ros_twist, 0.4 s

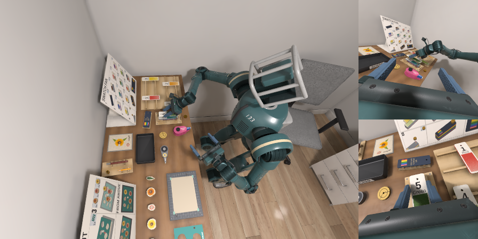R 528 -181 67, 72 1 -70, 0 -100 0, 41. L 361 104 186, 46 -89 -7, -88 -46 9, 110. Base. Camera 585 491 1004, -13 -54 -83, -99 12 7

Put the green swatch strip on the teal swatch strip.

right_twist: {linear: {x: 0.006, y: 0.001, z: -0.007}, angular: {x: 0.00, y: 0.00, z: 0.00}}
right_gripper: {position: 0.032}
left_twist: {linear: {x: 0.000, y: 0.000, z: 0.000}, angular: {x: 0.00, y: 0.00, z: 0.00}}
left_gripper: {position: 0.110}
cmd_vel: {linear: {x: 0.000, y: 0.000}, angular: {z: 0.000}}
